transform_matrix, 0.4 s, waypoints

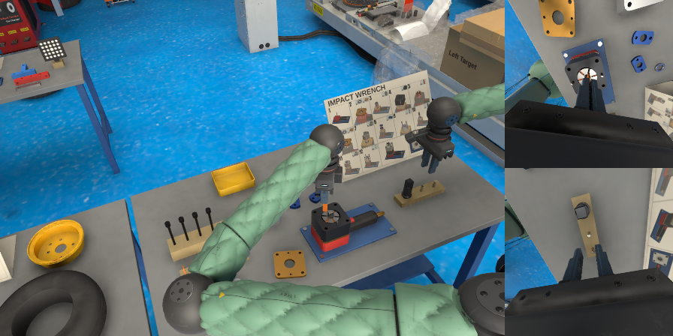R 564 -231 134, 0 0 -100, 98 -19 0, 24. L 613 151 185, 0 0 -100, 75 -66 0, 2. Camera 3 675 1035, 66 -33 -67, -52 -85 -9
right matrix: 0.191 0.982 0.003 0.564 0.982 -0.191 -0.001 -0.231 0.000 0.004 -1.000 0.134; gripper: 0.024
left matrix: 0.656 0.754 -0.001 0.613 0.754 -0.656 0.001 0.151 0.001 -0.001 -1.000 0.185; gripper: 0.002

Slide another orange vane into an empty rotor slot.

right matrix: 0.190 0.982 0.004 0.564 0.982 -0.190 -0.002 -0.231 -0.001 0.004 -1.000 0.134
left matrix: 0.656 0.754 -0.001 0.613 0.754 -0.656 0.001 0.152 0.000 -0.002 -1.000 0.163; gripper: 0.000
